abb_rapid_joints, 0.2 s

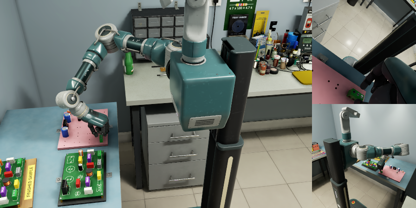R joints 92 45 -118 101 -64 86 48, 385 -184 36, 0 0 -100, -100 1 0, 10, tips 15 29 124, 15 65 125, 6 43 74, -10 40 66, -21 39 59. Torso joints 671. Base. Camera 295 856 885, -12 -82 -56, -99 14 0
MoveAbsJ [91.8,45.2,-118.4,100.6,-63.6,86.2,48.3], vmax, fine, tool0;
g_MoveTo 9.7;
Set_thumb [15.1,29.3,123.8];
Set_index [15.3,64.7,125.3];
Set_middle [6.2,43.4,74.0];
Set_ring [-10.2,40.1,65.8];
Set_little [-21.3,39.1,59.4];
Set_torso [671.4];
Set_base [0.0,0.0,0.0];

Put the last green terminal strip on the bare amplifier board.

MoveAbsJ [90.7,44.8,-118.7,100.2,-64.9,85.2,47.8], vmax, fine, tool0;
g_MoveTo 9.9;
Set_thumb [15.2,29.1,123.9];
Set_index [15.2,64.5,125.3];
Set_middle [6.2,43.5,73.5];
Set_ring [-10.3,39.9,65.7];
Set_little [-21.7,39.5,59.4];
Set_base [-0.1,-0.1,0.0];
